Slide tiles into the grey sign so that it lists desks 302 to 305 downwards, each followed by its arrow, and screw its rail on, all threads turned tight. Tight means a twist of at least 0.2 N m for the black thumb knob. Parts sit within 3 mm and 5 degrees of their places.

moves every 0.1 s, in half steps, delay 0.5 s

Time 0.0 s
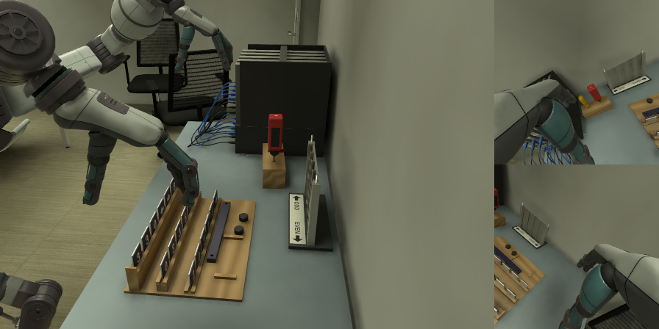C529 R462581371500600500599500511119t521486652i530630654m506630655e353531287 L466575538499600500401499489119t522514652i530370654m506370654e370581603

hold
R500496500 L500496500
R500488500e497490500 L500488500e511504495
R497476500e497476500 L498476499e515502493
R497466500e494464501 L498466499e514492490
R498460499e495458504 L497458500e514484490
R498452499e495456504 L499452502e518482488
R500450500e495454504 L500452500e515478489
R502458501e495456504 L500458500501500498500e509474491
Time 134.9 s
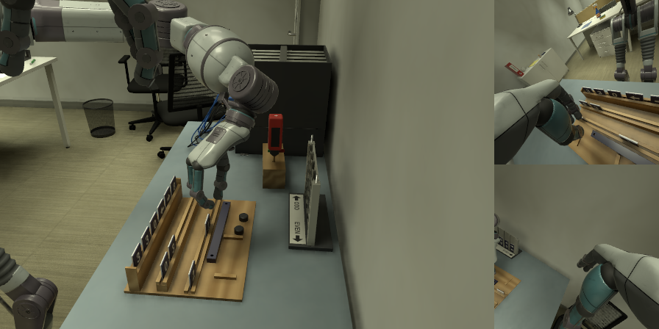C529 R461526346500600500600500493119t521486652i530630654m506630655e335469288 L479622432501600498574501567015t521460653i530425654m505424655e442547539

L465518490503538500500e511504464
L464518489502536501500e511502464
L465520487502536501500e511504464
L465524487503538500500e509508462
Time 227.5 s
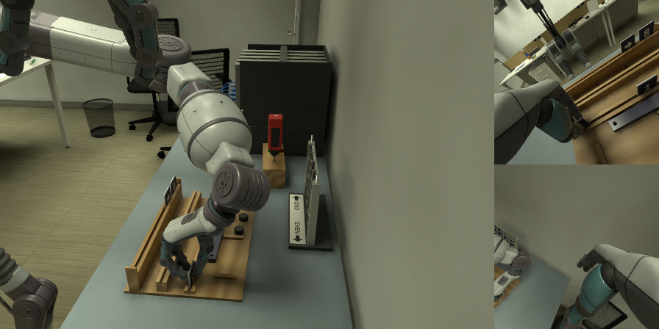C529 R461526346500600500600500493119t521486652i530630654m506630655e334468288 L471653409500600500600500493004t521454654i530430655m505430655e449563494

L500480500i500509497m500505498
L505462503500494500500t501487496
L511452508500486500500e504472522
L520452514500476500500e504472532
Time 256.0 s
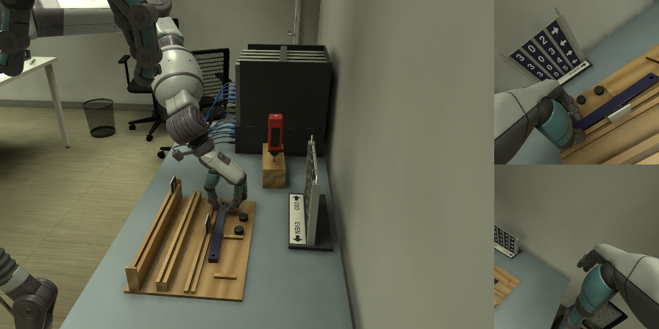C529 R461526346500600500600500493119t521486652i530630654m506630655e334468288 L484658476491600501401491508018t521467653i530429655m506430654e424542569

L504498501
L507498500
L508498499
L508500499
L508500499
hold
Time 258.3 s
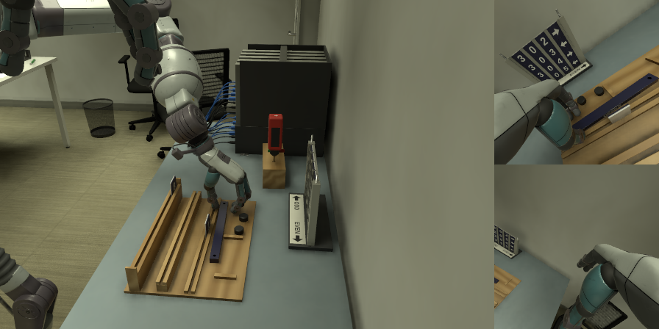C529 R461526346500600500600500493119t521486652i530630654m506630655e334468288 L484657476491600501401491509033t521468653i530416655m506415654e423542570

Li500505500m500504500
Li500505500m500504500
Li500505500m500504500
Li500505500m500504500
Li500500499m500504500
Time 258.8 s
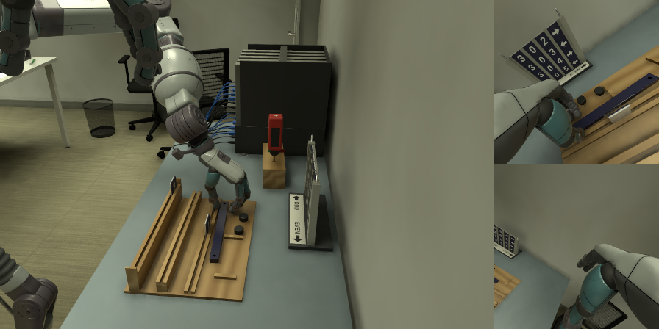C529 R461526346500600500600500493119t521486652i530630654m506630655e334468288 L484657476491600501401491509023t521463653i530421655m506420654e423542570

Li500498500m500504501
Li500498500m500504500
Lm500505500
Lt500497500i500501500m500501500
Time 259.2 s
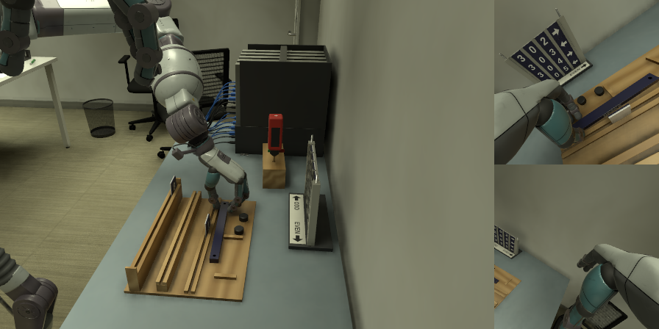C529 R461526346500600500600500493119t521486652i530630654m506630655e334468288 L484657476491600501401491509019t521465653i530426655m506425654e423542570

Lt500493499i500503499m500501499
Lt501492499i500504499
Lt501492498i500504499m500502499
Lm500503499
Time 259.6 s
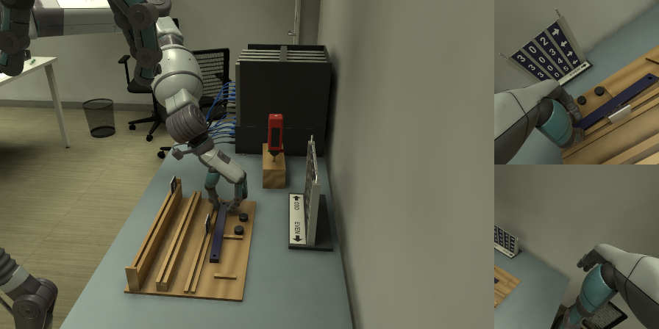C529 R461526346500600500600500493119t521486652i530630654m506630655e334468288 L484657476491600501401491509018t521465653i530426655m506429655e423542570

Li500503499
hold
hold
L503502502500502500500t500498500
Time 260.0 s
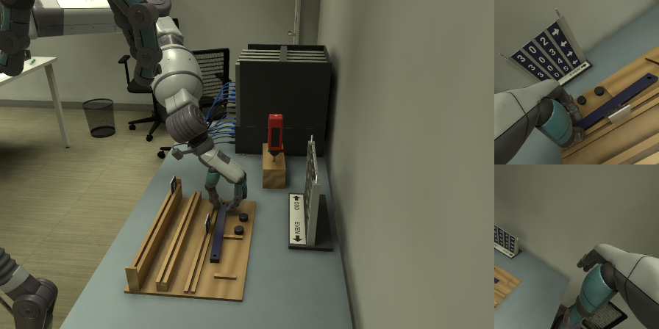C529 R461526346500600500600500493119t521486652i530630654m506630655e334468288 L484657476491600501401491509014t521463653i530428654m506430654e423542570

L505502506
L508504510500504500500
L512504514500506500500t499497499i500501500
L517504521500508500500
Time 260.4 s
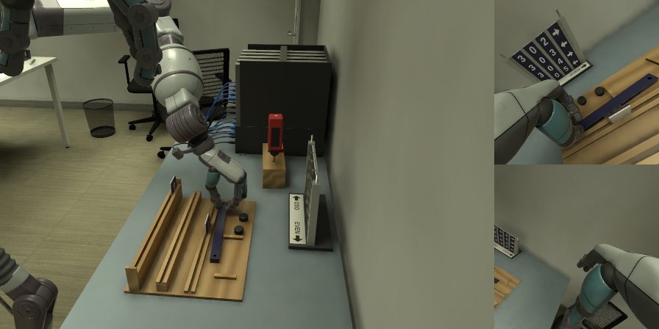C529 R461526346500600500600500493119t521486652i530630654m506630655e334468288 L485657476491600501401491509007t522458652i530430653m506432654e423542570

L518504527500508500500e489492512
L517504531500508500500e488490514
L517504534501510498500e482500522
L518504537501510498500e475514529
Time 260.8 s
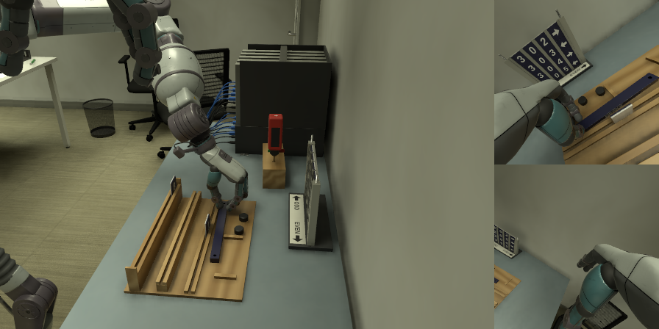C529 R460526346500600500600500493119t521486652i530630654m506630655e334468288 L486657477491600501401491512006t524458652i530431653m506433653e423541571

L516504540500508500500e473512528
L515504542498506499500e478500521
L513504541500506500500t498496500i500501500m500501500e482494519
L513504541e484496516
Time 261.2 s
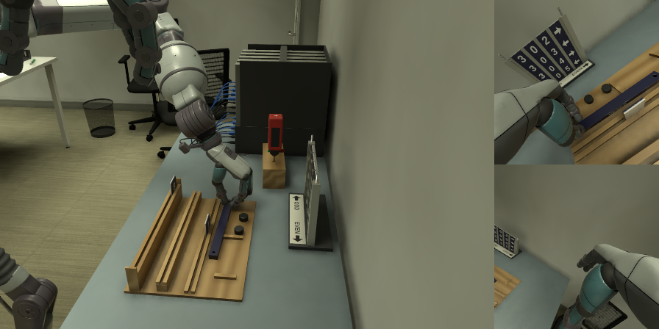C529 R460526346500600500600500493119t521486652i530630654m506630655e334468288 L489657483491600502402491518006t523458652i530432653m506432653e420540574

L513504541501504498500e484494516
L511504540501504498500i500501500m500502500e484494516
L509502536500504500500t500498500i500502500m500502500e480506518
L510498531500504500500i500502500m500502500e476514520
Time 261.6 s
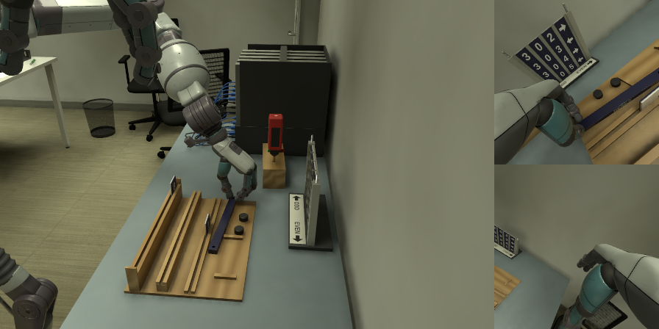C529 R460526346500600500600500494119t521486652i530630654m506630655e334469288 L492657491491600502403491523005t523457652i530432653m506433653e416541578

L506498526t499501501i500499501m500501501
L503500517500502500500t499499501i500502501
Lt499498501
Lt500496500
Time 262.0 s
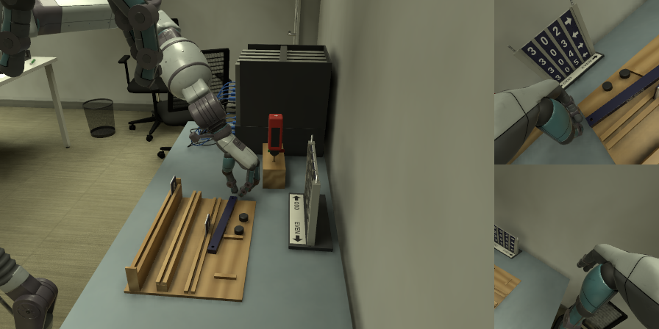C529 R461526346500600500600500494119t521486652i530630654m506630655e335469288 L494658498491600503404491525001t522454652i530433653m506434654e413540581

Lt500495500
L500496500t500503500i500494500m500494500
L500492500t500507500i500488501m500490500
L496490492498498499500t500511500i500488500m500488500
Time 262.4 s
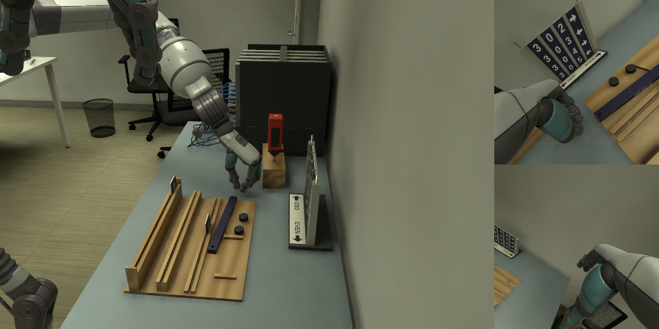C529 R461526346500600500600500493119t521486652i530630654m506630655e334468288 L495657503491600503404491527000t521454653i530434655m506435655e410541584

L492492480500496497500t500512500i500489500m500488500
L490494469499494494500t500511500i500491499m500490500
L488496462499494494500i500494500m500493500
L486498464499494494500
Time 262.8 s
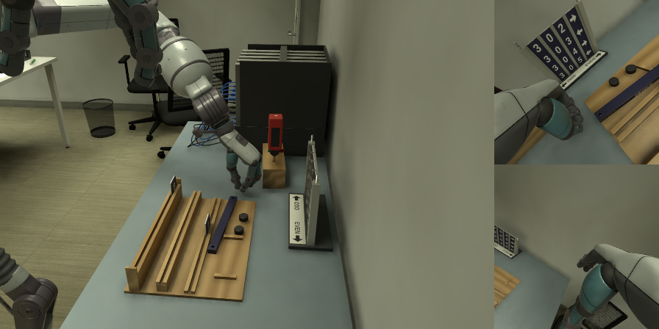C529 R461526346500600500600500493119t521486652i530630654m506630655e334468288 L495657503491600503404491527000t521452653i530432655m506433654e409541584

L486496464499494494500e509508491
L486498464498494496500
L488496462498494496500
L489504468499494494500
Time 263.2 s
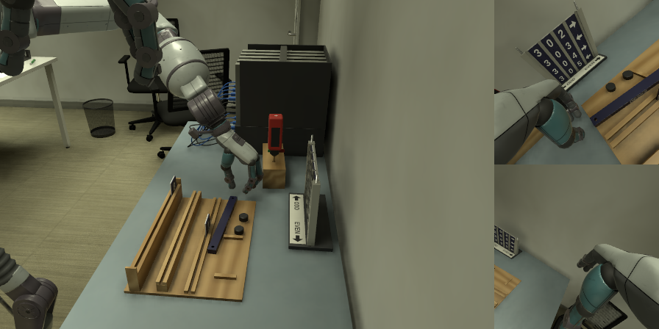C529 R461526346500600500600500493119t521486652i530630654m506630655e334468288 L493655498494600502403494524027t521466653i530418654m506418654e409542584

L490508473499496494500
L493512483
L497514493500498500500
L501514498
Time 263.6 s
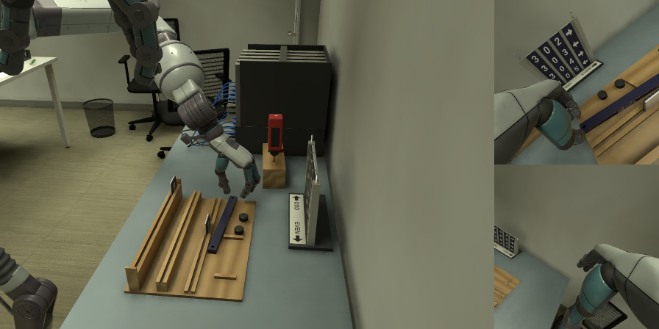C529 R461526346500600500600500493119t521486652i530630654m506630655e334468288 L490654489498600500402498519031t521468653i530416655m506416654e411546581

L500512500
L500508500
L500504500
hold
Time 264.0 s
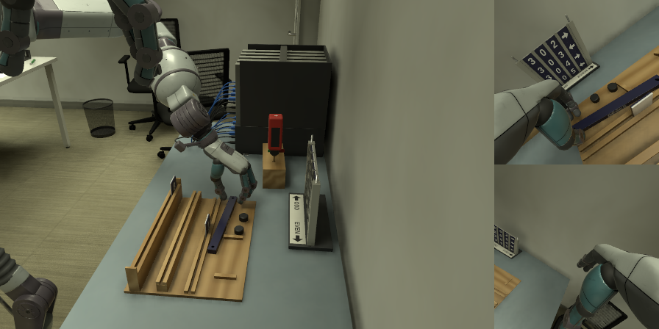C529 R461526346500600500600500493119t521486652i530630654m506630655e334468288 L489656485500600500401500517031t521468653i530416655m506416654e413548580

Lt500497500i500502500m500502500
Lt500494500i500506500m500505500
hold
Lt500495500i500506500m500505500
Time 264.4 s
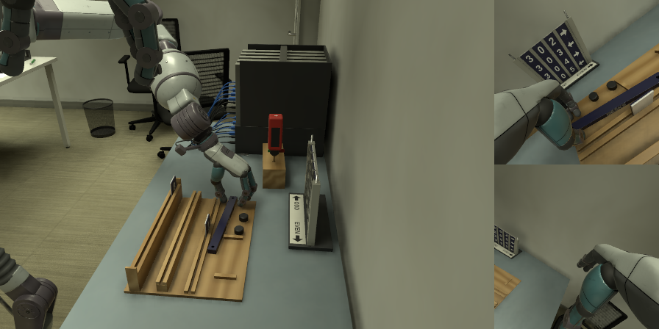C529 R461526346500600500600500493119t521486652i530630654m506630655e334468288 L489658485500600500401500517031t521468653i530416655m506416654e413550579

Lt500502500i500506500m500505500
Li500501500m500505500
Lt501497499i500502499m500500499
Lt501491498i500503498m500499499
Lt501486497i500506498m500500499
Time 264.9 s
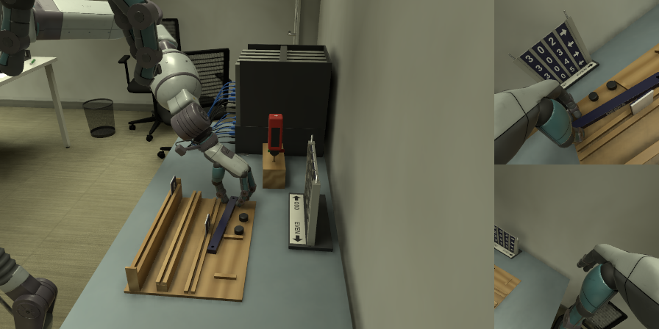C529 R461526346500600500600500493119t521486652i530630654m506630655e334468288 L489658485500600500401500517022t521463653i530422655m506421654e413550579

Li500507498m500502499
Lt501490498i499508498m500503499
hold
hold
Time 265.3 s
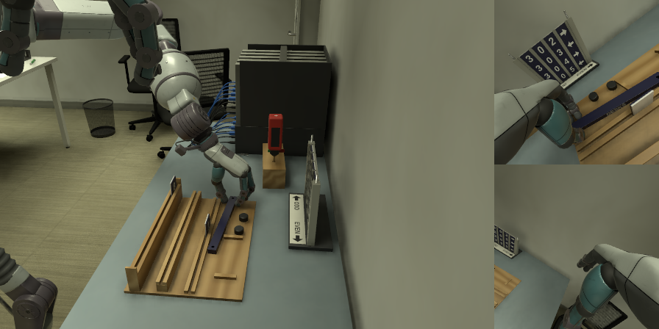C529 R461526346500600500600500493119t521486652i530630654m506630655e334468288 L489658485500600500401500517020t521464653i530424655m506423654e413550579

L499500504
L500500510e498492503
L503500520
L507500529
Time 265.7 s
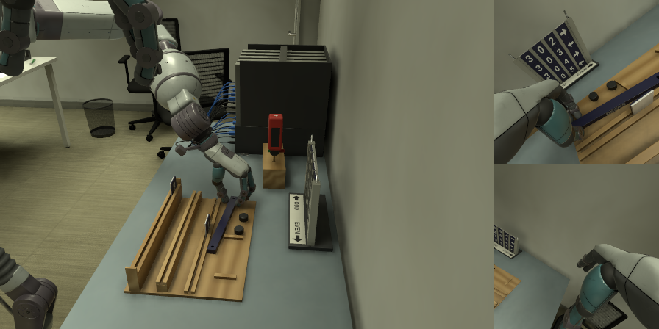C529 R461526346500600500600500493119t521486652i530630654m506630655e334468288 L489658485500600500401500517018t521461653i530424655m506423654e413550579

L507500539
L508500545
L508500547
L508500547e479488519
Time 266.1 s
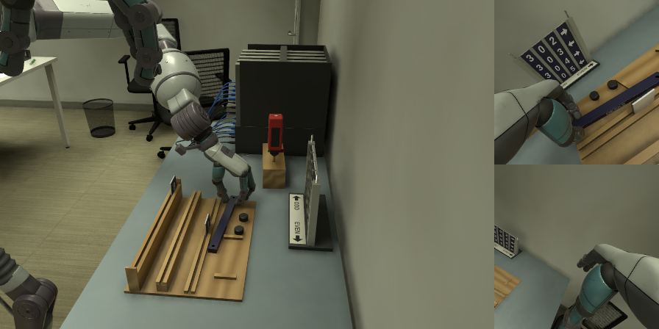C529 R461526346500600500600500493119t521486652i530630654m506630655e334468288 L489658487500600500401500517018t521462653i529424655m506423654e412549580

L508500540e485488514
L510500531
L509500519
L508500510
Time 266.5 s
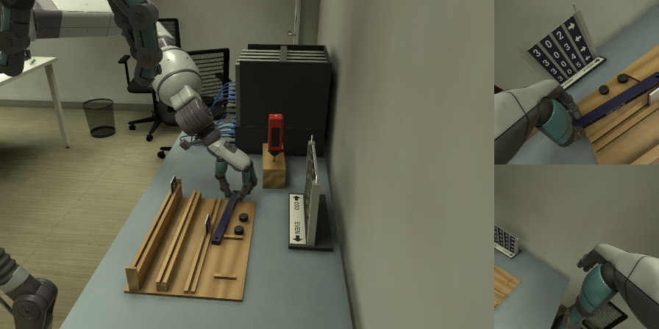C529 R461526346500600500600500494119t521486652i530630654m506630655e334468288 L491658495500600500401500517018t521462653i529424655m506423654e409548583

L505500503
hold
hold
Lt500492498i500506498m500502499
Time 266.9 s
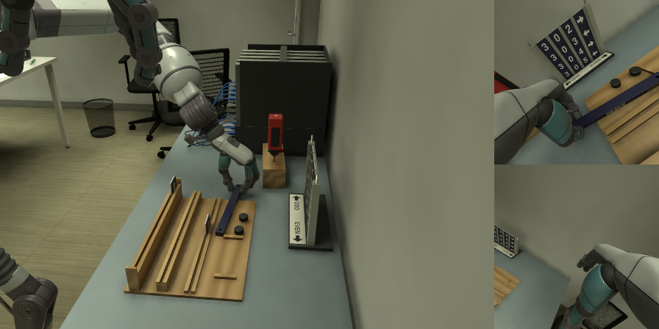C529 R461526346500600500600500493119t521486652i530630654m506630655e334468288 L493658503500600500401500517018t521462653i529424655m506423654e405546587

Lt500497500i500502500m500501500
Lt500501500i500499500m500499500
hold
Lt500501500i500499500m500499500
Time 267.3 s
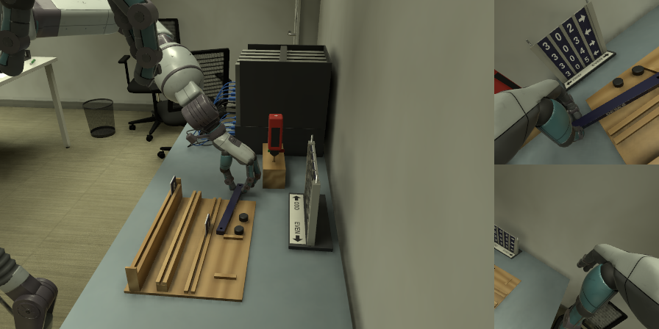C529 R461526346500600500600500493119t521486652i530630654m506630655e334468288 L493658503500600500401500517018t521462653i529424655m506423654e405546587

Lt500501500i500499500m500499500
Lt500503500i500497500m500497500
Lt501505500i500494500m500495500
Lt501503500m500496500
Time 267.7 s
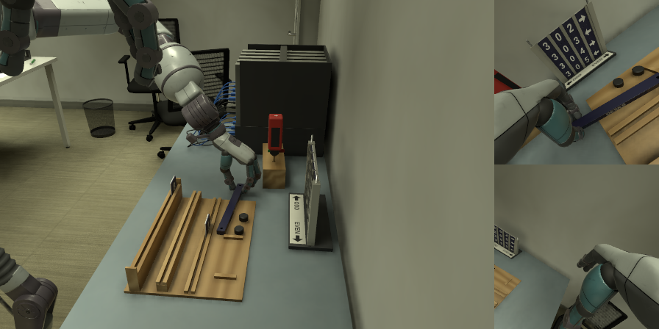C529 R461526346500600500600500493119t521486652i530630654m506630655e334468288 L493658503500600500401500517021t521463653i530423655m505422654e405546587

Li500497500
hold
hold
hold
L499498494
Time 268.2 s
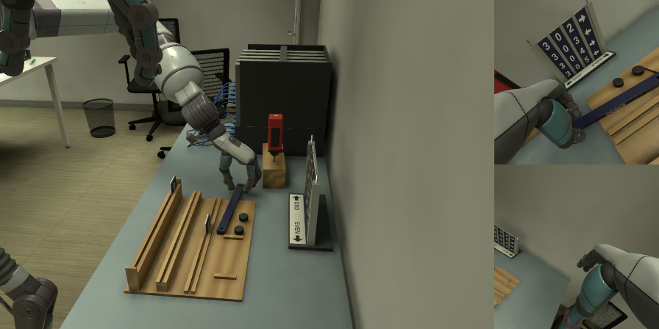C529 R461526346500600500600500493119t521486652i530630654m506630655e334468288 L493658503500600500401500517029t521467653i530419655m505418654e405546587

L498498489
L496496475500500497500
L492496463
L489498453500502497500e519506484
L490500449500502497500e524506480
L491500447500500497500e525508478
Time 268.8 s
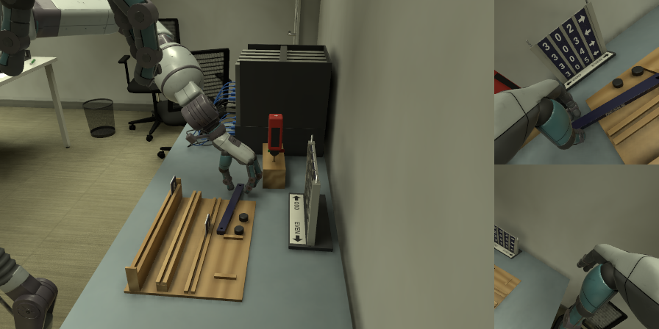C529 R461526346500600500600500493119t521486652i530630654m506630655e334468288 L493658503500600500401500516030t521467653i530417655m505417654e405546587

L489500446500500497500
L490498451
L492502460500500497500
L496506478
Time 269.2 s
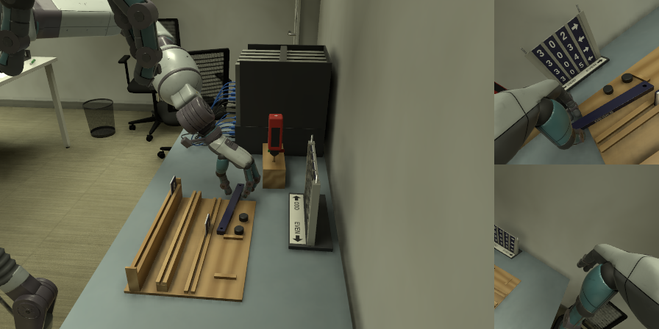C529 R461526346500600500600500493119t521486652i530630654m506630655e334468289 L492657493502600500402502517031t521467653i530417655m505417654e409548583

L497508490
hold
L500502500
Lt500497500i500503500m500501500
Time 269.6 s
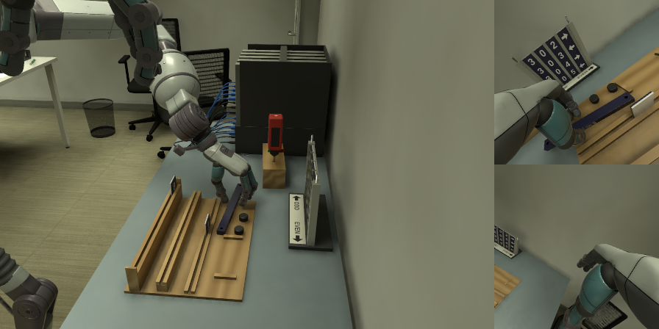C529 R461526346500600500600500493119t521486652i530630654m506630655e334468288 L490657484504600500402504517031t521467653i530417655m505417654e413550580

Lt500494500i500506500m500505500
Lt500494500i500506500
Lt500495500i500506500m500505500
Lt500501500i500506500m500505500
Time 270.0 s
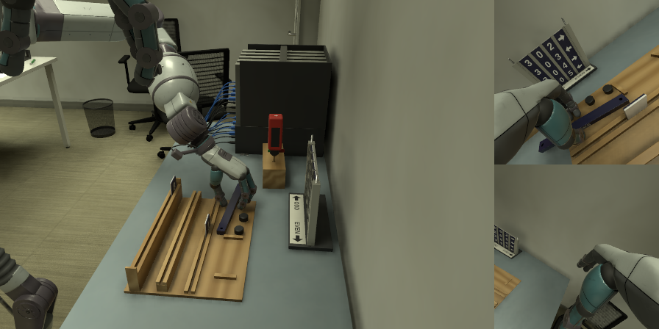C529 R461526346500600500600500493119t521486652i530630654m506630655e334468288 L489658481504600499402504517030t521467653i530417655m505417654e414552578

Li500501499m500501500
Lt500494499i500503499
Lt501488497i500504498
Lt501486497i500507498m501502499
hold
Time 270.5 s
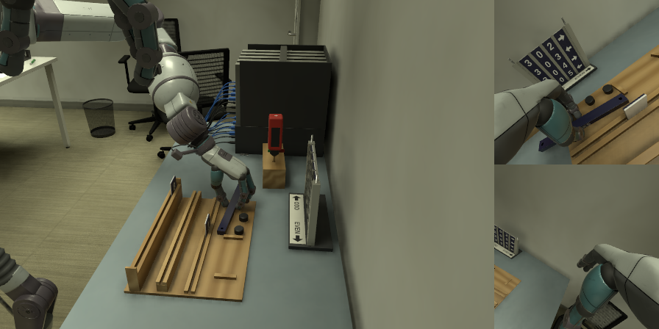C529 R461526346500600500600500493119t521486652i530630654m506630655e334468288 L489658481504600499402504517020t521463654i530423655m505422654e414552578

Li500508497m500504498
hold
Li500508498
hold
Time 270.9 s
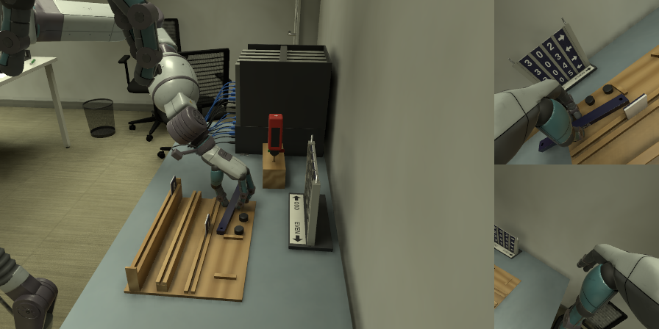C529 R461526346500600500600500493119t521486652i530630654m506630655e334468288 L489658481504600499402504517019t521461653i530424655m505422655e414552578

L500498500
L500494500
L500490500
L500488500
